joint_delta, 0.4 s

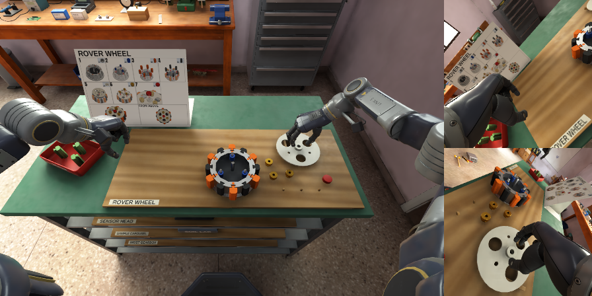R joints 36 81 -107 31 -42 79 77, 585 -288 64, 0 0 -100, 1 100 0, 38, tips 15 20 124, 24 74 125, 6 73 125, -10 40 66, -22 39 60. L joints 79 82 -90 109 72 -57 18, 474 295 174, 0 0 -100, -96 26 0, 23, tips 15 -20 125, 15 -73 126, 7 -44 74, -10 -40 66, -21 -39 60. Torso joints 606. Base. Head 0 52. Camera 109 0 640, 61 0 -79, 0 -100 0

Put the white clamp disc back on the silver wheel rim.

R485474500468497495478491t500505500i500495500m500496500r500500500l500500499 L500500500500500500500499t500500500i500500500m500501500r500500500l501500500 B500500500 E500500
